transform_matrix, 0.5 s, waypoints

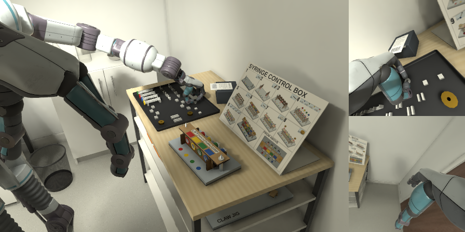R 591 -364 534, 0 0 -100, 100 0 0, 119, tips 21 -14 152, 30 130 154, 6 130 155. L 650 645 13, 0 1 -100, -77 -63 -1, 3, tips 24 -39 134, 27 -72 136, 9 -54 82. Base. Camera 769 -581 729, -16 82 -54, 99 14 -7
right matrix: -0.001 1.000 0.001 0.591 1.000 0.001 0.002 -0.364 0.002 0.001 -1.000 0.534; gripper: 0.119; thumb: 0.021 -0.014 0.152; index: 0.030 0.130 0.154; middle: 0.006 0.130 0.155
left matrix: 0.632 -0.775 0.003 0.650 -0.775 -0.632 0.009 0.645 -0.005 -0.008 -1.000 0.013; gripper: 0.003; thumb: 0.024 -0.039 0.134; index: 0.027 -0.072 0.136; middle: 0.009 -0.054 0.082
base: 0.000 0.000 0.000

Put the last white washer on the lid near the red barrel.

left matrix: 0.633 -0.774 0.002 0.650 -0.774 -0.633 0.009 0.645 -0.006 -0.007 -1.000 0.067; gripper: 0.000; thumb: 0.024 -0.044 0.132; index: 0.027 -0.068 0.134; middle: 0.009 -0.055 0.081
